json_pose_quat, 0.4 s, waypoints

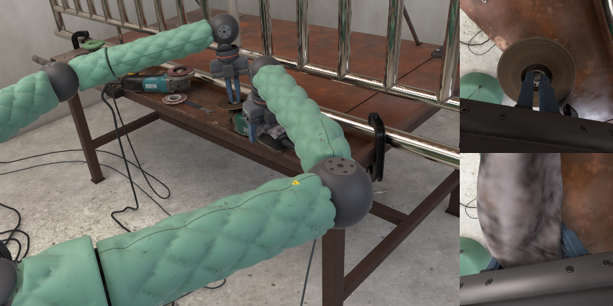R 901 66 36, 11 22 -97, 95 -30 4, 64. L 944 220 92, -3 -12 -99, 66 -75 6, 10. Camera 81 -756 678, 55 66 -51, 72 -68 -11
{"right": {"position": [0.901, 0.066, 0.036], "rotation": [0.055, -0.799, -0.589, -0.111], "gripper": 0.064}, "left": {"position": [0.944, 0.220, 0.092], "rotation": [0.048, 0.935, 0.349, -0.036], "gripper": 0.010}}

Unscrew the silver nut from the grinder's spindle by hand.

{"right": {"position": [0.901, 0.066, 0.039], "rotation": [0.052, -0.799, -0.589, -0.113], "gripper": 0.054}, "left": {"position": [0.943, 0.219, 0.082], "rotation": [0.029, 0.705, 0.706, -0.054]}}
